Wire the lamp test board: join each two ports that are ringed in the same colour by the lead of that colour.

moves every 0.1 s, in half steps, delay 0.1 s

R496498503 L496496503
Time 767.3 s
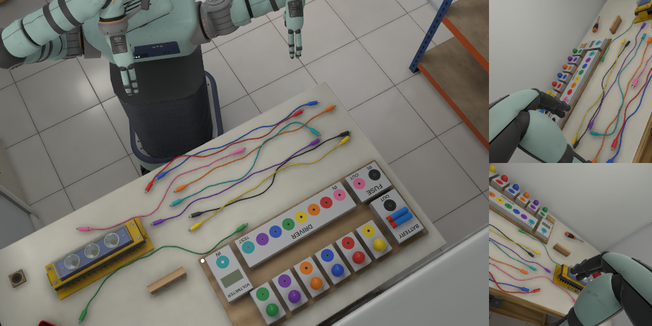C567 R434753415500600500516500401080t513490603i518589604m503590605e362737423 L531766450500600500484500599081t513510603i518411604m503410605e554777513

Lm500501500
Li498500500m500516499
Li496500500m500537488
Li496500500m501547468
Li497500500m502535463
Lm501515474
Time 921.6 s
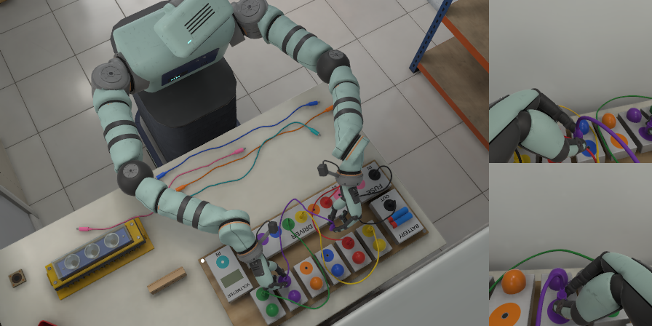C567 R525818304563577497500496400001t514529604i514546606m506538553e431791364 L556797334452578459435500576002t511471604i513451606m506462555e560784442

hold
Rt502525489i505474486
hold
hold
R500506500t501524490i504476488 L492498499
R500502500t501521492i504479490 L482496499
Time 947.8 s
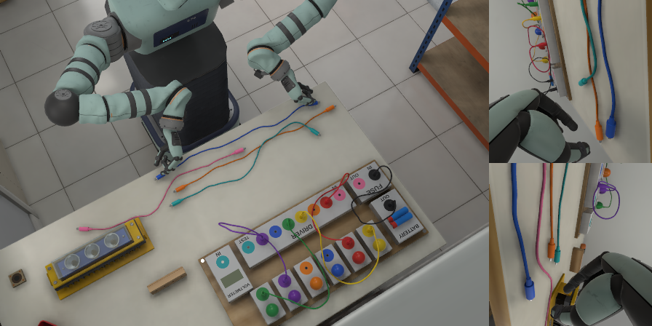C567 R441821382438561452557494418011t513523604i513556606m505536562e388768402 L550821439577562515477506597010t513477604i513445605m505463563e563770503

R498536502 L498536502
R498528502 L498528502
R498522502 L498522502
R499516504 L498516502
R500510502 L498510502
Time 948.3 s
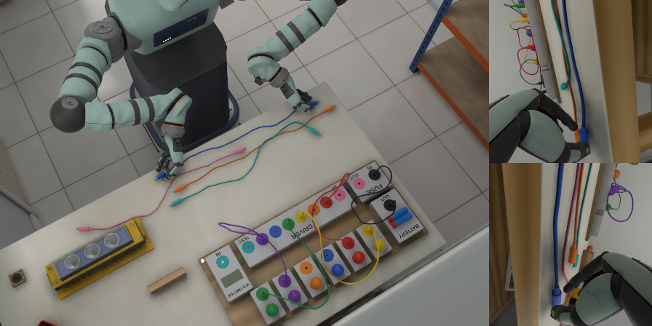C567 R441830382438561451558494419011t513523604i513556606m505536562e390773400 L550830439578561515477506597010t513477604i513445605m505463563e563775500

R500504502 L498504502
R498500502 L498500502
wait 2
Rt500502500i500496500 Lt501497500i500501500
Rt500505500i500494500 Lt501495500i500503500
Ri500494500 Li500504500
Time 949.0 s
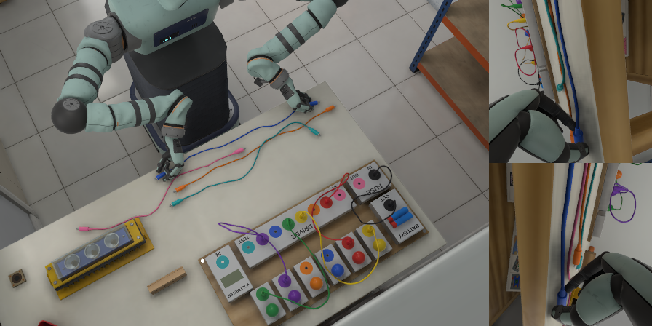C567 R441832382438561451558494419010t512523604i513555606m505536562e391774399 L549832440577561515477506597010t512476604i513445605m505463563e563776500

Rt501505500i501494500 Lt501495500
Rt501504500i501494500 Lt501495500i500504500
Rt501500500i501497499 Li500504500
Rt501508497i501490496m500500499 Lt501499500i500501500
Rt502516494i503483493m500500497 Lt502492497i501508497m500500499
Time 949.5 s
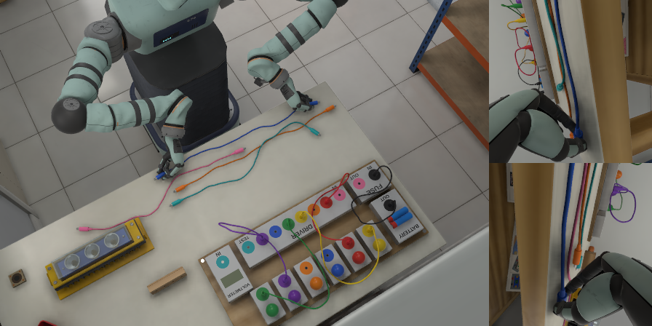C567 R441832382438561451558494419002t512528605i513549606m505536563e391774399 L550832440577562515477506597003t512471605i513449605m505463563e563776500

Rt503522491i504480490 Lt503484494i503515494m500500497
Rt503518493i503483492m500500497 L498498502i502513494
Rt503519492i502481491m500500497 Lt501492497i501507497m500500497
Lt502492497m500500497
Rt502513496i502488495m500500497
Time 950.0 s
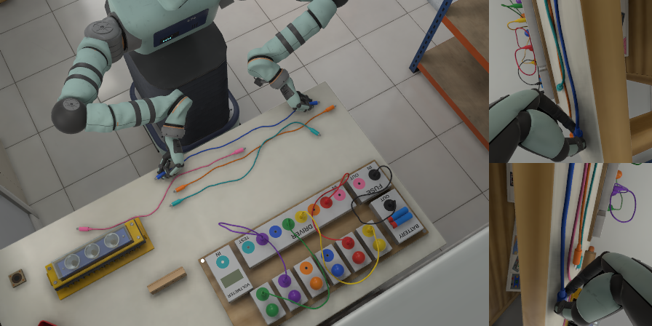C567 R441832382438561451558494419000t512529604i513547605m505537559e391774399 L550832440577561515477506597000t512470604i513451605m505463560e563776500

Rt502508498i500492497 Lm500500497
Ri501491497m500500497
Ri501492497 L498496502498500500500
R501486504502500498500t502508498i501493498m500500498 L496486501496500503500t502494498i501506498m500500498
R503472506503500493500t502507498i501494498m500501498 L494472499497498507500t501494499m500500498
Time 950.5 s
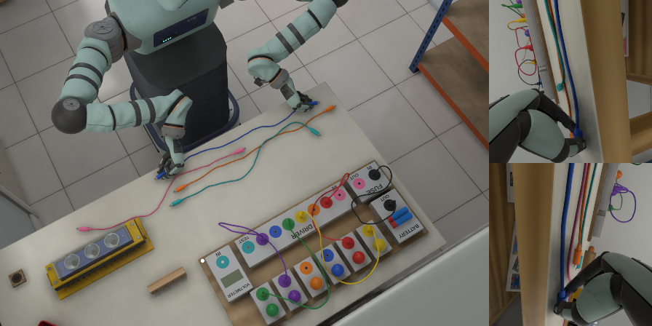C567 R441832382438561451558494419001t512528604i513548605m505537555e391774399 L550832440577562514477506597001t512470604i513450605m505463556e563776500

R505452507506502487500m500501499 L491450498494496513500t501495499i501505499
R510434508511502482500t501506498i501494498 L487432496491494520500
R514424510514504477500m500500501 L483424495488494525500i501504499
R516422509514504475500i501495498 L482422493487492527500
R518426511515504473500 L482426491487490529500m500500501
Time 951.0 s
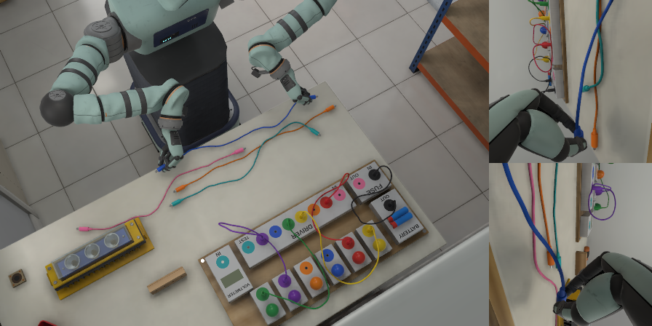C567 R444818383447573458556493417002t513528604i513548605m505538553e384768403 L546818438567573513472509596002t512471604i514450605m505463554e563769505

R520432511517506470500m500500501 L480432489485490531500t500495499
R520438511517506470500t501505499 L478438490485492531500
R521444512517504470500 L478444492485492529500
R521448512517504470500 L478448492485490529500
R520452511517504470500 L478454492485490531500
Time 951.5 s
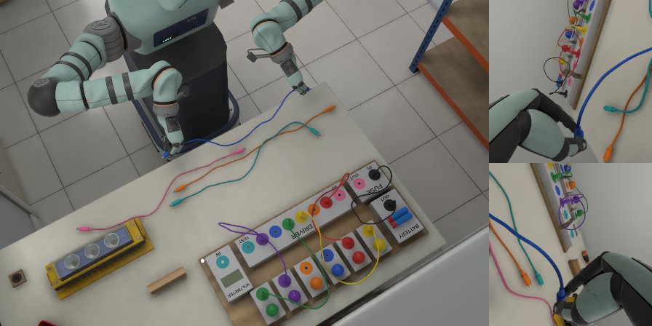C567 R451801386468591473550492414002t513528604i514548605m505538555e379763406 L540801435542591506461512591002t512470604i514450605m505463555e562762510

R520460511517504470500 L478460490485492531500
R521464512517506470500 L478462490485492531500
R521466512517506470500 L478466492485490531500
R521470512517504470500 L478470492485490531500
R521474512517504470500 L478474492485492531500
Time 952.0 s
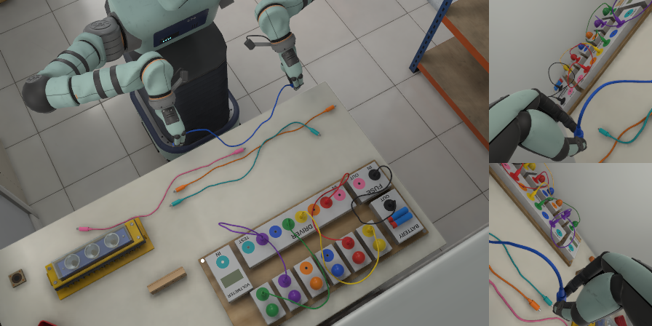C567 R458791390494599490543494410002t513528604i514548605m505538555e376762408 L533791431513599496449510586002t512470604i514450605m505463555e561760513

R521476512517506470500 L478476492485492529500
R521478512517506470500 L478480492485490531500
R521480512517504470500 L476482490485490531500
R523484512517504470500 L476484492485492529500t502496499i500504499
R521488512515504471500 L476486492487492529500
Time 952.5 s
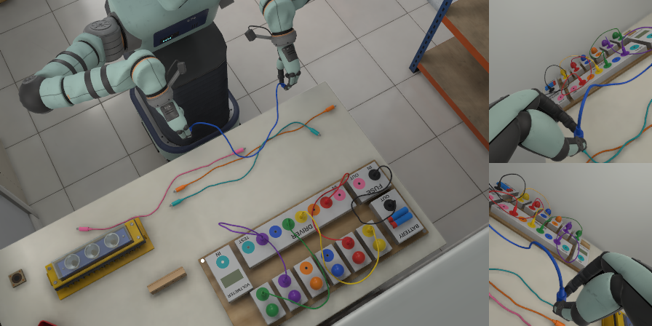C567 R465785393522597506537497407002t513528604i514548605m505538555e373763408 L526786428484597482440505579001t512470604i514450605m505463555e562761514

R516490511512504477500 L483490495490494522500
R509492506508502486500 L487492498493496516500t500495498i500506498
R505494503503500493500 L494494499496498509500
R501496504501500496500 L498496500
hold
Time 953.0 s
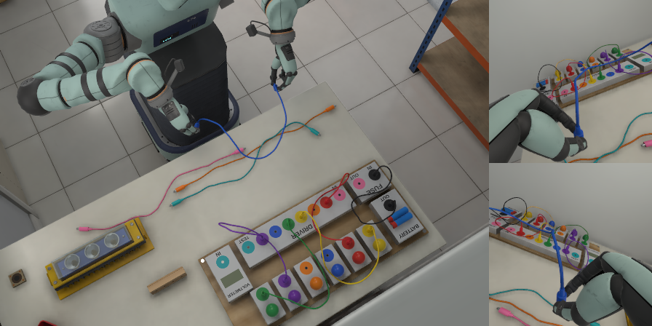C567 R469783395539591515535500406002t513528604i514548605m505538555e372765408 L522783426468591473435500576002t513470604i513450605m505463555e563762515

R498496502500500500500
hold
B507500500
B518501500
B530501500
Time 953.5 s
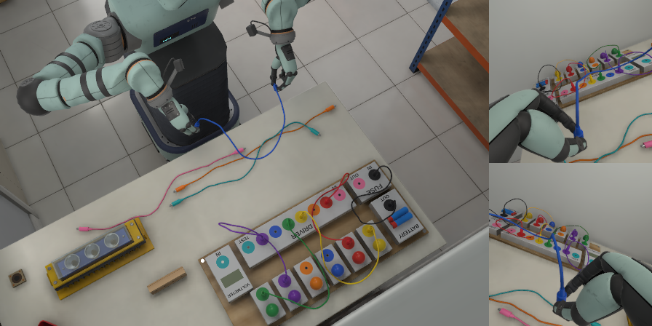C567 R469783395540591515535500406002t513528604i514548605m505538555e372765407 L522783426468591472435500576002t512470604i513450605m505463555e564762514

B541502500
B548502500
B552502500
B552502500
B549502499
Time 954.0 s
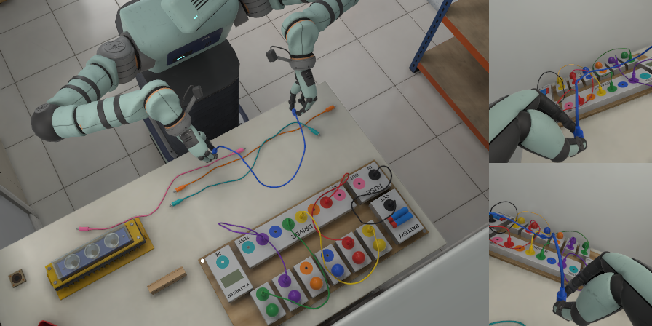C567 R483784375539591515535501406002t513528604i514548605m505538555e385765388 L535784405467591473435499576002t512470604i513450605m505463555e576762495

B543501499
Rt500506498m500499501 B534501500
B522501500
B509501500
hold
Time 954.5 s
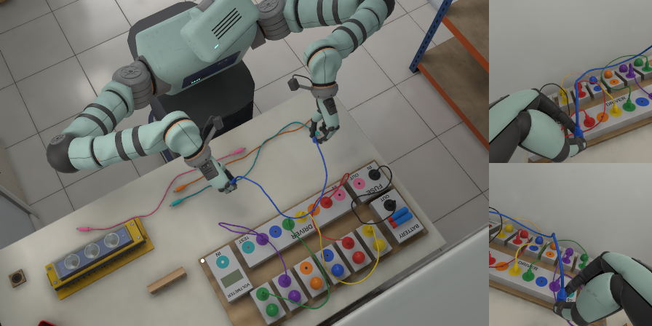C567 R494784357540591515535501406002t513528604i514548605m505537555e395765370 L546784387467591473435499576002t512470604i513450605m505463555e587762477

hold
hold
hold
hold
hold
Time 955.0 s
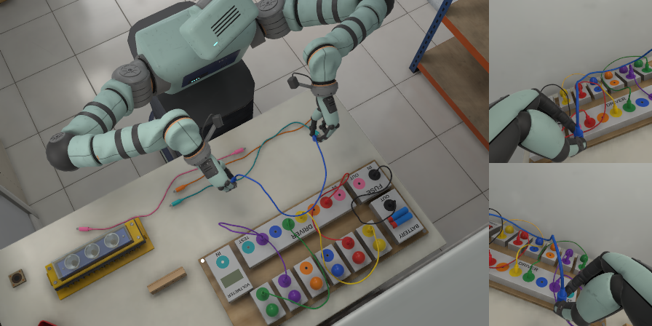C567 R494783357540591515535500406002t513528604i514548605m505537556e396765370 L546783388468591473435500576002t512470604i513450605m505463555e588762477

hold
hold
hold
hold
R504500491 L502500489498498500500
